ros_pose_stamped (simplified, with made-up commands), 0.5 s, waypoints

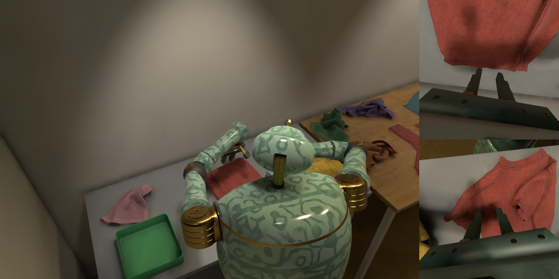R 366 -131 81, -12 8 -99, -29 95 11, 33. L 618 22 77, 23 21 -95, -29 95 14, 33. Base. Camera -474 296 1152, 75 -14 -64, -22 -97 -6
right_pose: {position: {x: 0.3659, y: -0.1311, z: 0.0811}, orientation: {x: 0.148, y: -0.986, z: -0.050, w: 0.053}}
right_gripper: {position: 0.0335}
left_pose: {position: {x: 0.6183, y: 0.0216, z: 0.0766}, orientation: {x: -0.136, y: 0.978, z: 0.090, w: 0.130}}
left_gripper: {position: 0.0328}
base: {forward: 0.0000, left: 0.0000, turn_left: 0.000}

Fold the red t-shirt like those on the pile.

right_pose: {position: {x: 0.3963, y: -0.2170, z: 0.0651}, orientation: {x: 0.146, y: -0.988, z: 0.003, w: 0.044}}
right_gripper: {position: 0.0365}
left_pose: {position: {x: 0.6469, y: -0.0642, z: 0.0534}, orientation: {x: -0.144, y: 0.978, z: 0.027, w: 0.152}}
base: {forward: 0.0002, left: 0.0001, turn_left: 0.000}
